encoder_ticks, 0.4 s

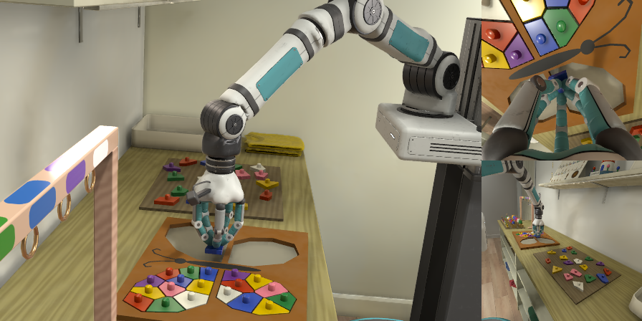R joints -40 59 70 0 52 120, 567 430 818, 0 -1 -100, 18 -98 1, 8, tips 0 -13 146, 11 -4 147, 6 9 146, -7 9 147, -12 -4 146. Torso joints 677. Base. Camera 493 1521 1313, 3 -96 -28, -100 -5 7
1589,2719,2839,2046,2637,3416,8,0,-13,146,11,-4,147,6,9,146,-7,9,147,-12,-4,146,677,0,0,2048

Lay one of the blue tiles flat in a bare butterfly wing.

1588,2730,2831,2046,2633,3435,0,0,-2,139,-7,2,134,-4,-5,135,3,-7,135,6,2,134,677,0,0,2048
